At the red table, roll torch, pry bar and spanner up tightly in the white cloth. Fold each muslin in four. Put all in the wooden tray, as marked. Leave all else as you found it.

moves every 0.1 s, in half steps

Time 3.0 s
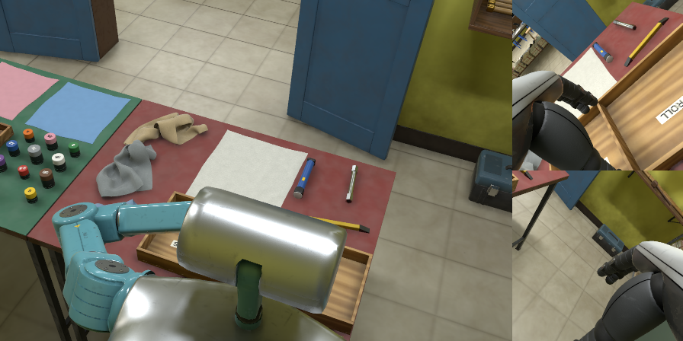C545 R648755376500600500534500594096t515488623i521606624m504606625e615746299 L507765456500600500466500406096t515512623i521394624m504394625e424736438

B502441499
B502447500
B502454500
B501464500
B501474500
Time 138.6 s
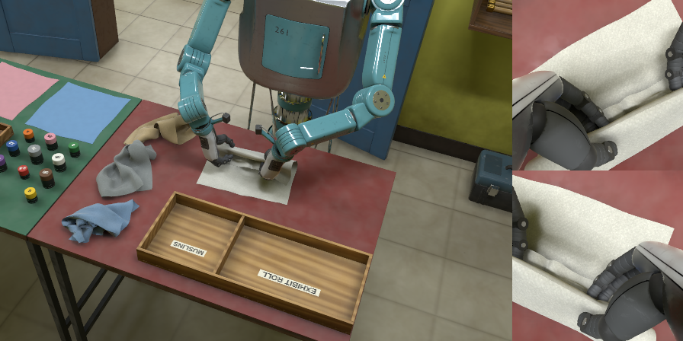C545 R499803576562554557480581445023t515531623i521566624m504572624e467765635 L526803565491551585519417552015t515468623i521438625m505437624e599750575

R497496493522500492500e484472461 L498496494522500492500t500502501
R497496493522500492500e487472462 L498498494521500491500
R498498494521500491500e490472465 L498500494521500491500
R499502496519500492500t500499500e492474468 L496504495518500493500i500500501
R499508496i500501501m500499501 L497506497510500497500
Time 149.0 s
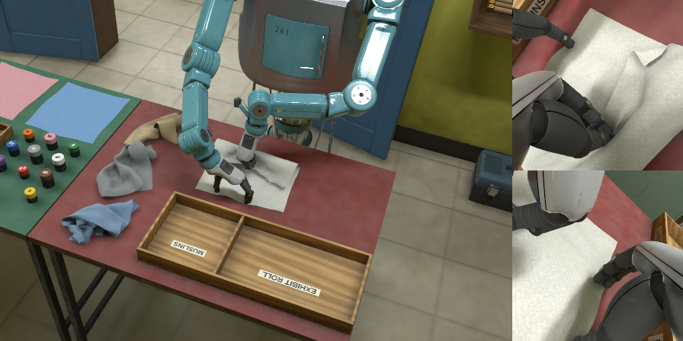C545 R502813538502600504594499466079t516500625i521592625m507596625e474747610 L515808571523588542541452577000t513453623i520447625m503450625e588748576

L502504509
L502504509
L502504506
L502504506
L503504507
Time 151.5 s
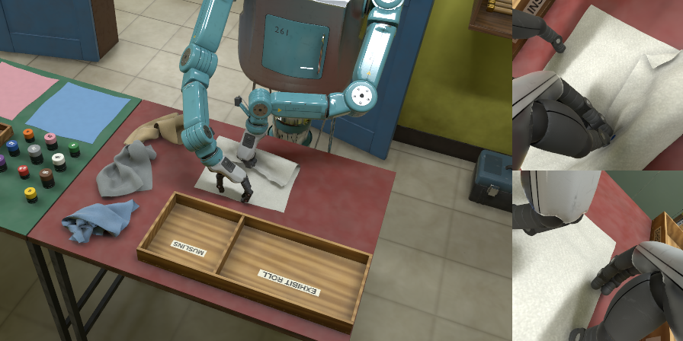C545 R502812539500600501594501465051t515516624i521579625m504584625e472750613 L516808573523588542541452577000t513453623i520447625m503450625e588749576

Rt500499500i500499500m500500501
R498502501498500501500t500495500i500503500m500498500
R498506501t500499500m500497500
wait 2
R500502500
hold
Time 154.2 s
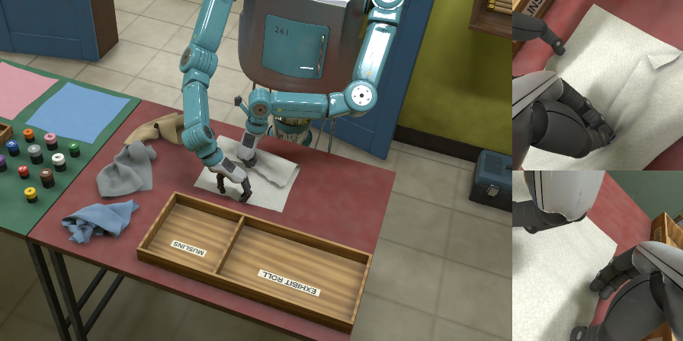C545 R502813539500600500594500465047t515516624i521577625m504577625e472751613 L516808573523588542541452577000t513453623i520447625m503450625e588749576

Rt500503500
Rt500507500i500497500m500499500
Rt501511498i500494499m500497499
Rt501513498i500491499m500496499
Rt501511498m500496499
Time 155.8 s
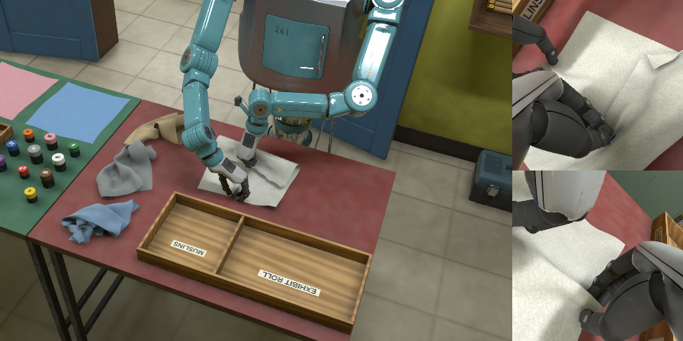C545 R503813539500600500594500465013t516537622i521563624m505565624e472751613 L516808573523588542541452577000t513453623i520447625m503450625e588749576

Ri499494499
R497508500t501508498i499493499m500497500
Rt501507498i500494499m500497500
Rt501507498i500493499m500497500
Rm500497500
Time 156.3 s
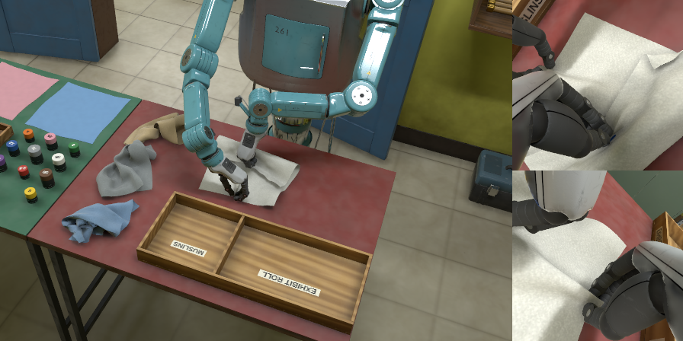C545 R503813539500600500594500465002t516543620i521558623m505560623e473751613 L516808573523588542541452577000t513453623i520447625m503450625e588749576

Rt501508498i499492498m500497500
Rm500497500
Rt501510497i499491497m500497499
Rm500496499
Rt501510496i500490497
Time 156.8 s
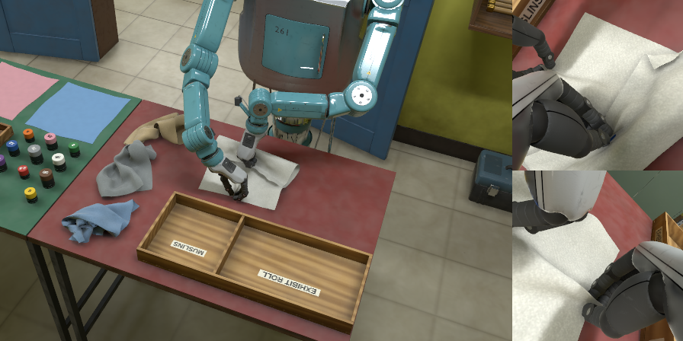C545 R503813539500600500594500465000t516543621i521558624m505558624e472751613 L516808573523588542541452577000t513453623i520447625m503450625e588749576

Rt501511496
Rm500496499
R496508501i499489497
Rt501512495
Ri499488496m500496498
Rt501513495
hold
R497508500
Rm500496499
hold
hold
Rt501514494
Rm500496498
Ri499488496
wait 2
L500500497498502501500t504486494i500513495
Ri499488495 L500494497495506504500t503493497i500508497m501501499
L499488496489508506500t502506500i501499499m501494500
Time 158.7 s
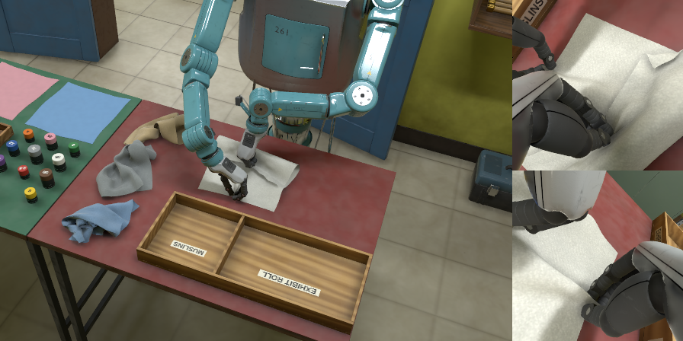C545 R503813539500600500594500465000t516542622i521557625m504556624e472751613 L516807573523589541543454577000t514453623i521447626m504450625e589749576

L498486494485510510500t501508502i500499500m500496501
L498484494485512510500t501513502i500494500m500491501
L498484494485514510500t501507501i500497500m500496500
L498488494488516510500t500509500i500493500m500492500
L497492497492518509500t500502500i500498500m500499500
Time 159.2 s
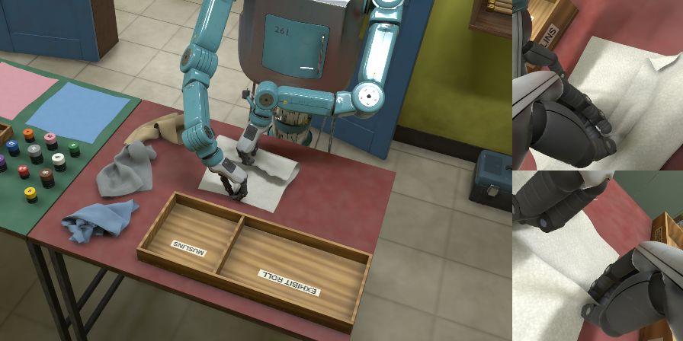C545 R503813539500600500594500465000t516542622i521557625m504556624e472751613 L515803571518595526556468577008t515464624i521442625m504441625e594748574

L499496498495520507500t500507500i500494500m500494500
L499496498497522505500t500503500i500498500m500498500
L499498498497524505500t500508500i500492500m500492500
L502498499497522505500t500502500i500498500m500498500
L500498500498522507500t500506500i500493500m500493500
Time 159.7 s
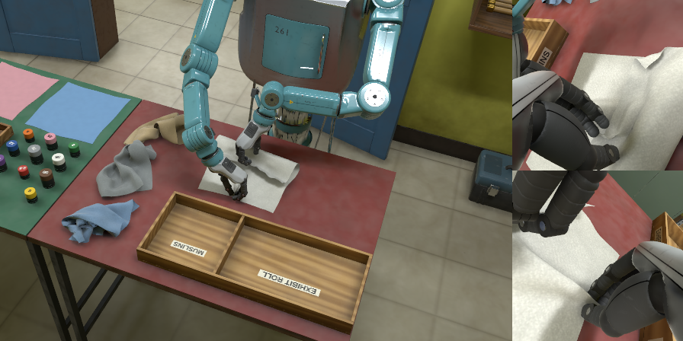C545 R503813539500600500594500465000t516542622i521557625m504556624e472751613 L515802570517597518572475565023t515472624i521434625m504434625e598747573

L500498500498522507500t500502500i500498500m500498500
L499498498495524507500t500507500i500493500m500493500
L499498498495524507500t500502500i500498500m500498500
L500498500498522507500t500507500i500493500m500494500
L502498499498522507500t500502500i500498500m500498500e515488490
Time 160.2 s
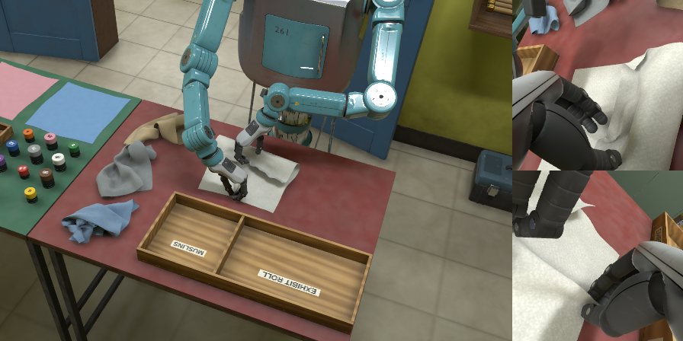C545 R503813539500600500594500465000t516542622i521557625m504556624e472751613 L515802570514598512585482549034t515478624i521428625m504428625e602746571

L500498500497522505500t501508500i500493500m500493500
L499498498497522505500t501502500i500499500m500498500
L500498500498524507500t500507500i500494500m500494500
L502498499496524508500t500502500i500498500m500499500
L502498499495522507500t500507500i500493500m500493500
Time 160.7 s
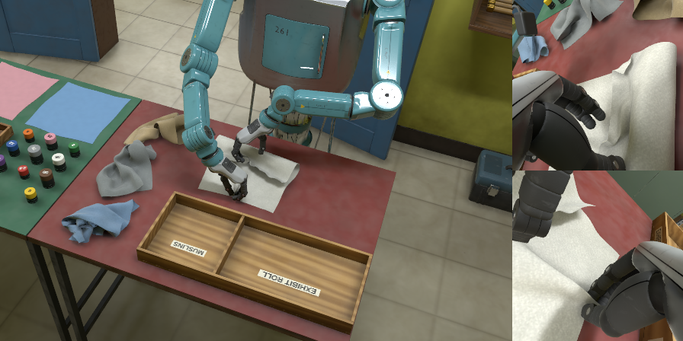C545 R503813539500600500594500465000t516542622i521557625m504556624e472751613 L515801570510599505595489530049t515485624i521421625m504421625e605744569

L500498497497522505500t500502500i500498500m500498500
L499500498499524506500t500507500i500494500m500493500
L500502500499524506500t500502500i500499500m500499500
L502502499498524504500t500507500i500493500m500493500
L500502497500524503500t500502500i500498500m500498500
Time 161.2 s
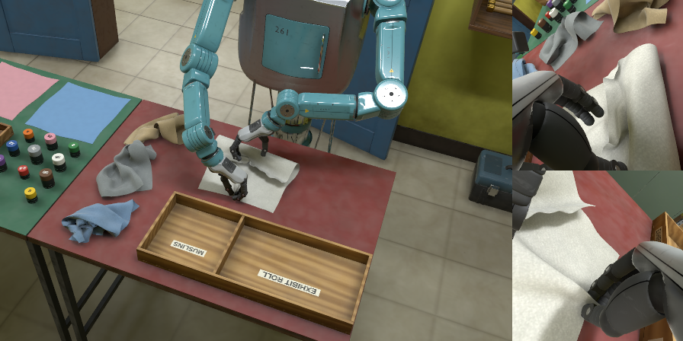C545 R503813539500600500594500465000t516542622i521557625m504556624e472751613 L515801570506600501599494509060t515491624i521416626m504415625e607742568

L499502498501524504500t500507500i500493500m500493500
L500502500501526504500t500502500i500498500m500498500
L500502500501526502500t500507500i500493500m500493500
L499504498501524502500t500503500i500498500m500498500
L500504500501524504500t500508500i500493500m500493500
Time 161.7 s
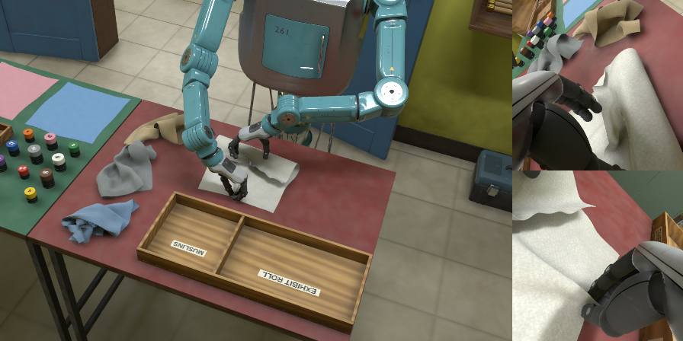C545 R503813539500600500594500465000t516542622i521557625m504556624e472751613 L515801570504600500599497486075t515498624i521408626m504408625e607739567

L502504499501526504500t500503500i500498500m500498500
L502504499500526503500t500507500i500493500m500493500
L499504498500524503500t500503500i500497500m500497500
L499508498501520502500t500507499i500494500m500492500
L500512500501516502500t500506499i500494499m500493500
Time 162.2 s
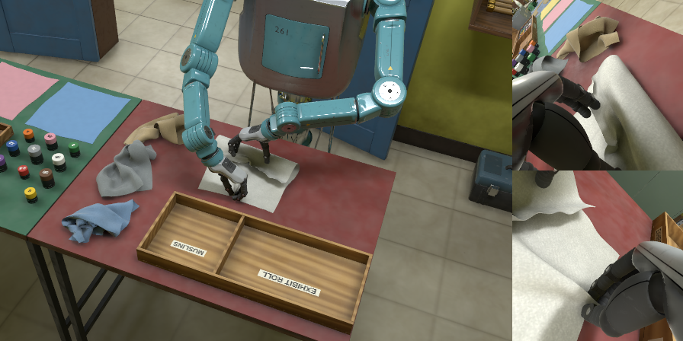C545 R503813539500600500594500465000t516542622i521557625m504556624e472751613 L515803570500600500594500465090t515506624i522400626m504401626e605739567

L500516500
L500520500
L500522500e494504502
L500524500
L500522500t501500500
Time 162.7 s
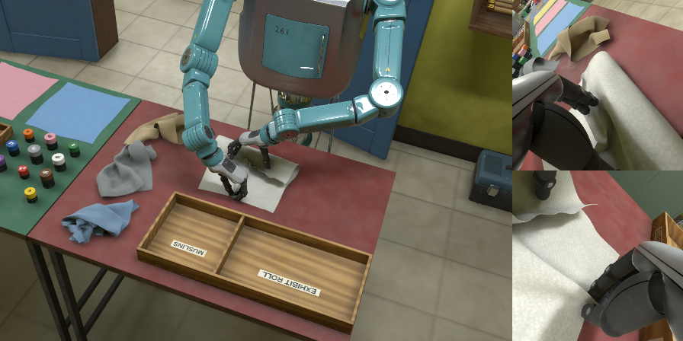C545 R503813539500600500594500465000t516542622i521557625m504556624e472751613 L515807570500600500592500461096t514511623i522395625m504395625e604740568

L501524502t502500500
L500520500
L500516500
Lt503500500
L501506502
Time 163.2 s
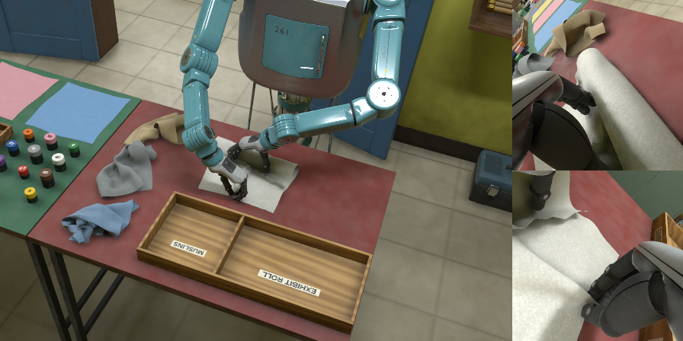C545 R503813539500600500594500465000t516542622i521557625m504556624e472751613 L515811570500600500592500462096t514511623i521395624m504395625e603742569

hold
hold
R498498501500500500500 Lt503500500
R497494503502500499500
R498488504503500500500
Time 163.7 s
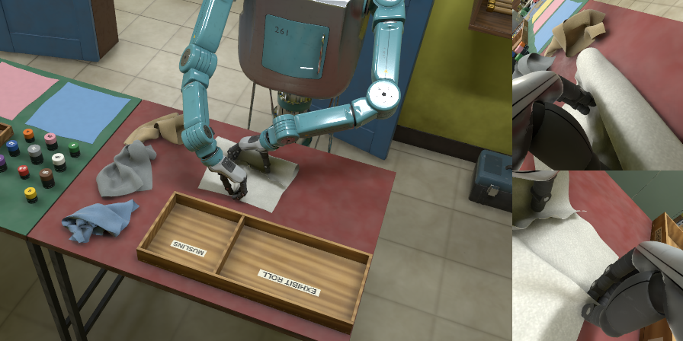C545 R502812540500600501594500465000t516542622i521557625m504556624e472751613 L515812570500600501592500462096t515512623i521395624m504395625e603743569

R501480504503500500500 Lt503499500
R501476504503498497500
R502476506503498497500
R502474506504500499500 Lt502499500
R505476509504500499500 Lt502498500
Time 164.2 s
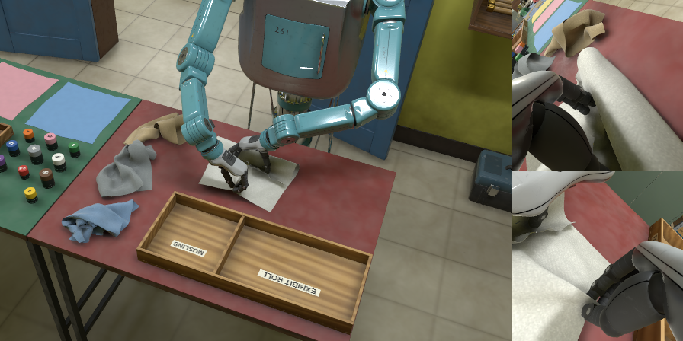C545 R503806541501600504594501465000t516542622i521557625m504556624e470751614 L515812570500600500592500461096t516511623i521395624m504395625e603743569

R503476510504500499500m500496498 Lt502497500
R503478510506500498500 Lt501496501
R505478509
R505476509503500497500
R503478510506500498500 Lt501499500i501501500
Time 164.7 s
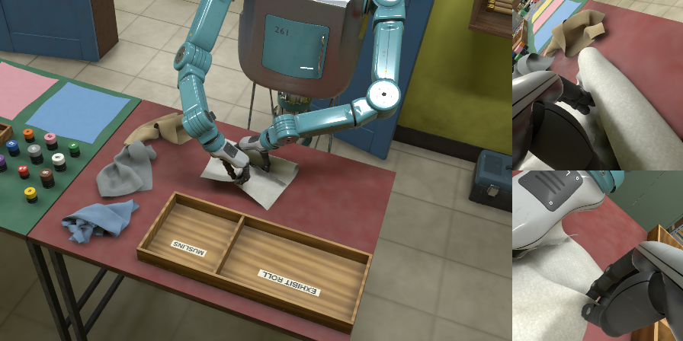C545 R504800544502600508594500465000t516542622i521557625m504556624e468751615 L515812570500600501592500461096t516507623i521395624m504395625e603743569

R503478510506500498500
R504478512
R505480516502500499500
R507482518503500497500
R507484518 Li502500500
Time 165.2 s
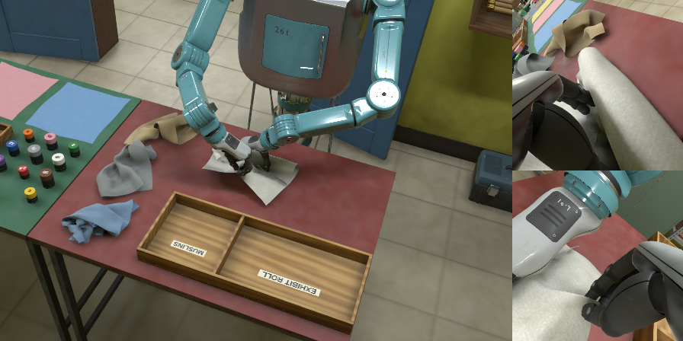C545 R505795548504599511594500465000t516543622i521557625m504556624e466752617 L515812570500600501592500462096t516507623i521395624m504395625e603743569

R507484518503500500500
R507484518503500500500 Lm501499499
R507484518
R505486516503500497500
R506488513 Li500501500m500499500
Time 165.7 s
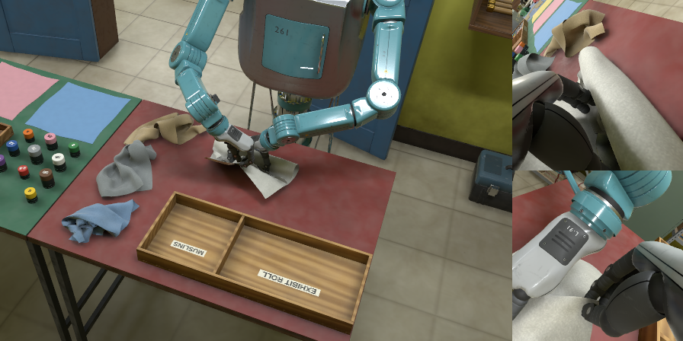C545 R507791553504599513594500465000t516543622i521557625m504555623e464753620 L515812570500600501592500462096t516507623i522395624m505394625e603743569

R504490512 Li500502500
R503494507 Li500504501
Lt500499500i500505502m499500501
Li500506502
L500502500i500507502
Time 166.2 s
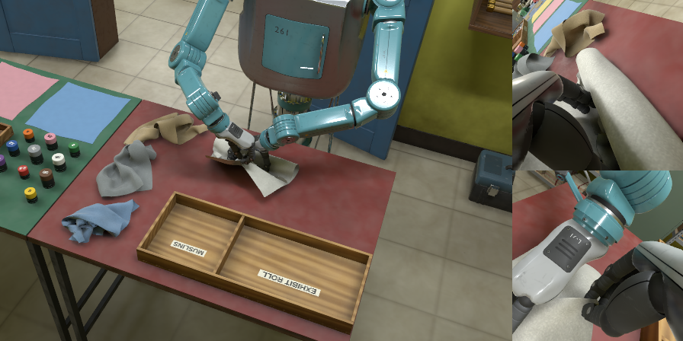C545 R508790554505599513594500465000t516543622i521557625m504554623e463753620 L515812570500600501592500462095t516507623i521399625m504394625e603743569

Li500507501m499501500
Li500506501
hold
Li500504501
Li500504501
Li500504501
hold
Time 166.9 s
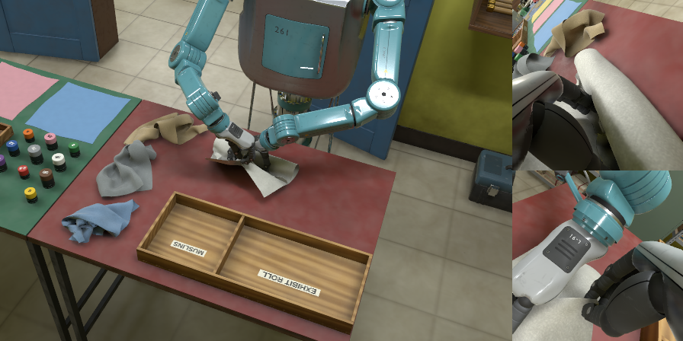C545 R508790554505599513594500465000t516543622i521557625m504554623e463753620 L515812570500600500592500462090t516506623i520407627m504395625e603743569

Li500502500
Li501501500m501500500
hold
hold
hold
Lm499499500
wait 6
Lt501500500
hold
hold
hold
R500498500
hold
Li500500501
hold
Li501500500m500501500
Li501499499m500501500
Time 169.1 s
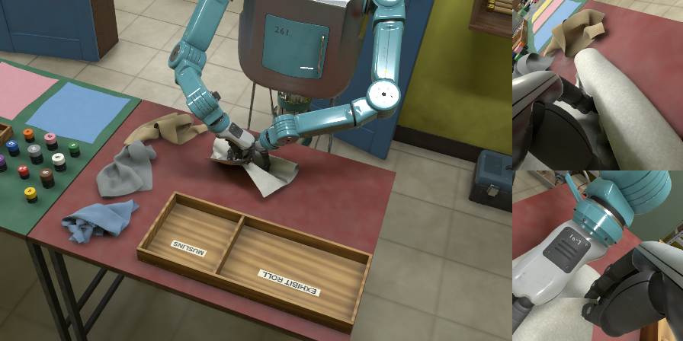C545 R508789554505599513594500465000t516543622i521557625m504554623e463753620 L515812570500600500592500462091t516506623i520406628m504394625e603743569

Li501497499
Lt501501500i501496499
Lt502501500
Li500497499
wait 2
Li500499500
Li501500500
Li501501500
hold
Lt502500500i500501501
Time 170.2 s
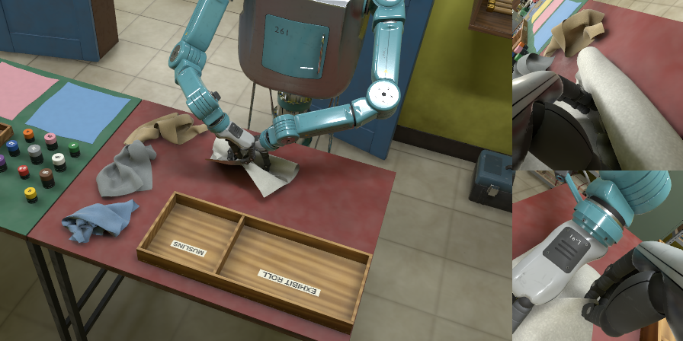C545 R508789554505599513594500465000t516543622i521557625m504554623e463753620 L515812570500600500592500461093t517507623i521403626m504395625e603743569

Li500502501
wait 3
Li501500500
Lt501500500
Li501499500
hold
hold
Li500499499
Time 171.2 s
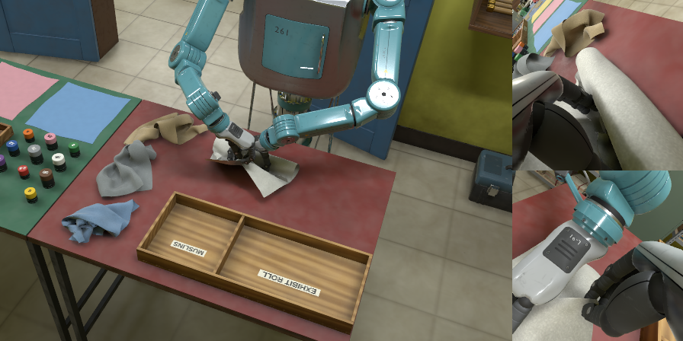C545 R508789554505599513594500465000t516543622i521557625m504554623e463753620 L515812570500600500592500461093t518507623i521404627m504395625e603743569

hold
Li500498499
hold
Li500500501
Li500501501
hold
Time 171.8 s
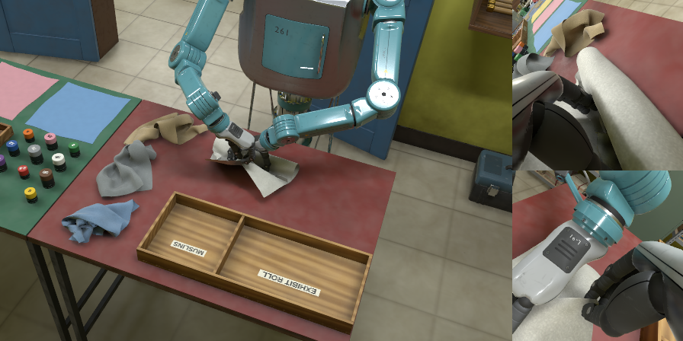C545 R508789554505599513594500465000t516543622i521557625m504554623e463753620 L515812570500600500592500461093t518507623i521403627m504395625e603743569

Li500501500
hold
Li501499499
hold
Lt500500499i501498499
Lt500500499i500499500
Lt501500500i500501501
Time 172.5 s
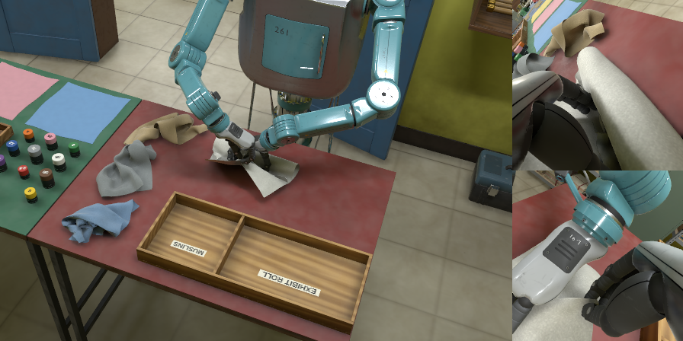C545 R508789554505599513594500465000t516543622i521557625m504554623e463753620 L515812570500600500592500461093t517507622i521402626m504395625e603743569

Li500502501
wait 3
Lt501500500i501500500
Lt500500499
Lt499500500
Lt500500501
Lt500500501
Lt499503501
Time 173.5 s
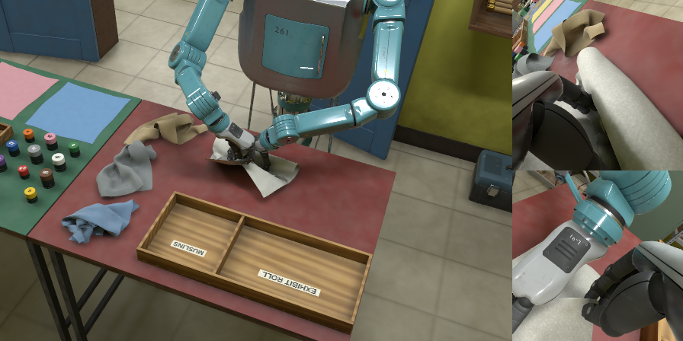C545 R508789554505599513594500465000t516543622i521557625m504554623e463753620 L515812570500600500592500462093t517507623i521403627m504395625e603743569

hold
Lt499503499i500499500
Lt499501499
Lt499500499
Lt499500500
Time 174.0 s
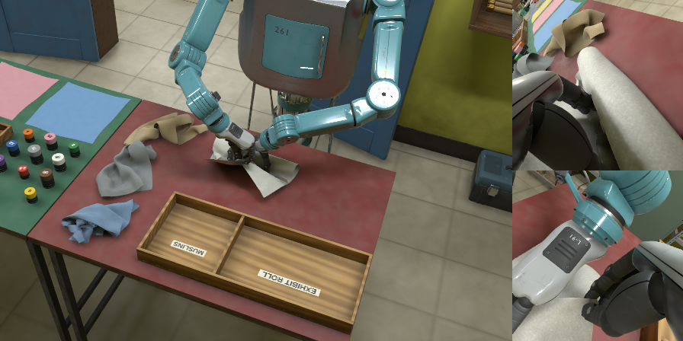C545 R508789554505599513594500465000t516543622i521557625m504554623e463753620 L515812570500600500592500462096t515510623i521403627m504395625e603743569

Lt500501500i501499499
Lt500501501
Lt500501500
hold
Li501501501
Li500502501
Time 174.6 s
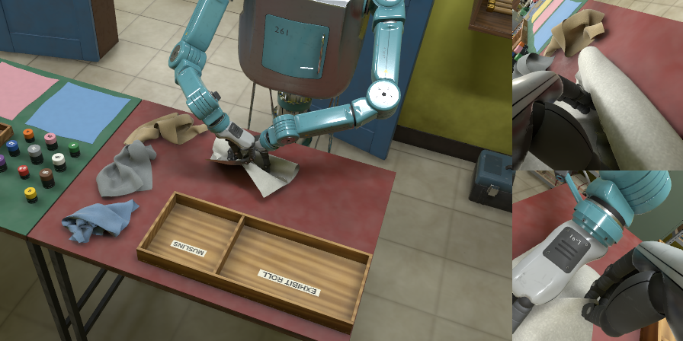C545 R508789554505599513594500465000t516543622i521557625m504554623e463753620 L515812570500600500592500462096t515511623i521402626m504395625e603743569

hold
Lt501500500m499500500
hold
Li501501500
hold
Lt501499500
Lt501498500
Lt501496500
Li501502500m501500500
hold
Lt500498501
Li500503501
Li500504502m499500500
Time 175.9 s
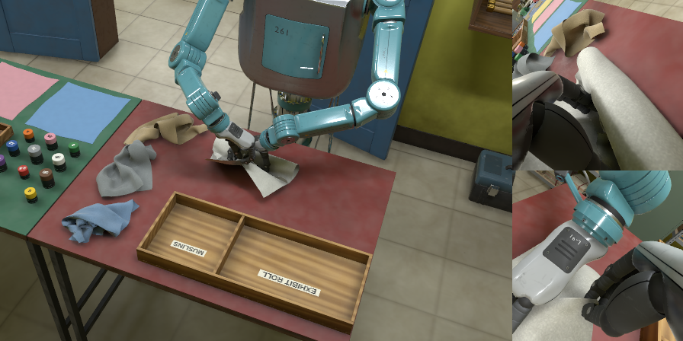C545 R508789554505599513594500465000t516543622i521557625m504554623e463753620 L515812570500600500592500462092t516507624i521405626m505395625e603743569

hold
Li500502500
Li500501499
Li500498499
Lt500500499i501497499
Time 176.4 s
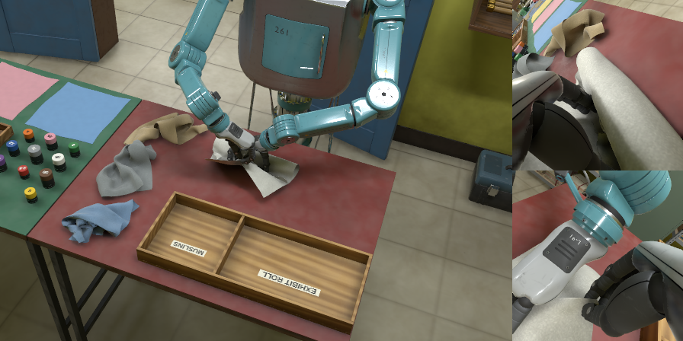C545 R508789554505599513594500465000t516543622i521557625m504554623e463753620 L515812570500600500592500462091t516506624i520406627m504395625e603743569

Li501498500
hold
hold
Lt500504501
Lt499505501
hold
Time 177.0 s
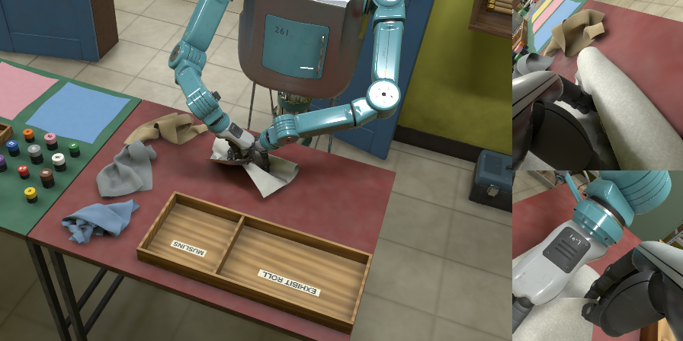C545 R508789554505599513594500465000t516543622i521557625m504554623e463753620 L515812570500600500592500462095t515510624i521405627m504394625e603743569

Lt500502500
hold
hold
L500498500i500499500
R501496502 L503486503496500501500
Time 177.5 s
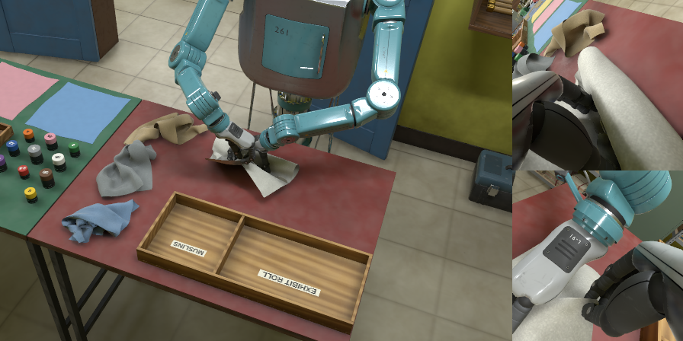C545 R508789554505599513594500465000t516543622i521557625m504554623e463753620 L515811570500600500592500462096t515512623i521404627m504394625e603743569

R501492504 L505470503491500502500
R502488509 L515458506485500504500
R504486512 L525452508481498508500i501496499
R506484513498500501500 L540450509478496510500i500493498
R505482516497500503500 L555452507476494509500i500493498
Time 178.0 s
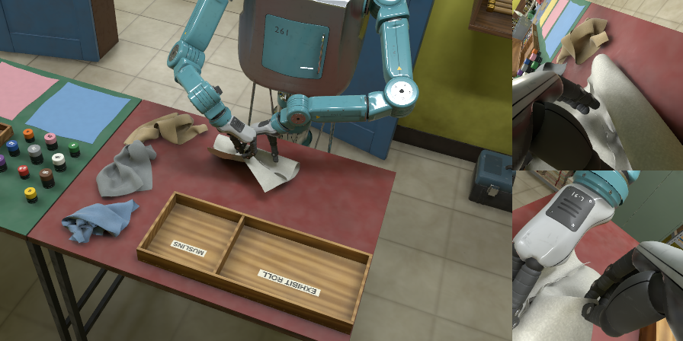C545 R509786557504599512594500465000t516543622i521557625m504554623e462754622 L522800571494598484593500463096t515512623i521399625m504395625e614738566

R505482519494500502500 L571460502481492508500i500495499
R507486518494500502500 L580468494488490507500
R507488518494500502500 L588476488497486505500
R507490518496500501500 L591482483501484504500
R508492519496500501500 L593488479503484503500
